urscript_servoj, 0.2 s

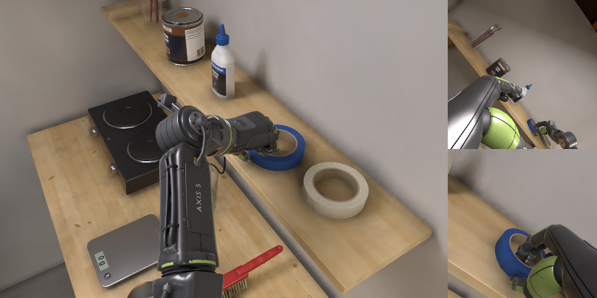R joints -12 129 37 85 82 -76 57, 503 -472 21, 29 -18 -94, 72 -61 34, 20, tips 16 29 124, 24 64 126, 6 64 125, -10 40 66, -21 39 60. L joints 90 36 -16 111 -96 67 -69, 369 85 181, -8 -99 9, -99 7 -8, 96, tips 15 12 123, 21 -106 124, 4 -106 125, -13 -107 122, -28 -104 102. Torso joints 448. Camera -29 -552 527, 70 19 -68, 25 -97 -1
servoj([-0.2102, 2.2516, 0.6468, 1.4779, 1.4390, -1.3252, 0.9968]) # right
rq_move(203) # right
set_thumb([0.016, 0.029, 0.124]) # right
set_index([0.024, 0.064, 0.126]) # right
set_middle([0.006, 0.064, 0.125]) # right
set_ring([-0.010, 0.040, 0.066]) # right
set_little([-0.021, 0.039, 0.060]) # right
servoj([1.5650, 0.6197, -0.2876, 1.9319, -1.6726, 1.1671, -1.2117]) # left
rq_move(0) # left
set_thumb([0.015, 0.012, 0.123]) # left
set_index([0.021, -0.106, 0.124]) # left
set_middle([0.004, -0.106, 0.125]) # left
set_ring([-0.013, -0.107, 0.122]) # left
set_little([-0.028, -0.104, 0.102]) # left
set_torso([0.448])

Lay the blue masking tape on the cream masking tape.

servoj([-0.2125, 2.2499, 0.6447, 1.4795, 1.4363, -1.3223, 0.9977]) # right
rq_move(202) # right
set_thumb([0.015, 0.028, 0.124]) # right
set_index([0.023, 0.064, 0.126]) # right
set_middle([0.006, 0.060, 0.125]) # right
servoj([1.5653, 0.6191, -0.2884, 1.9312, -1.6732, 1.1669, -1.2120]) # left
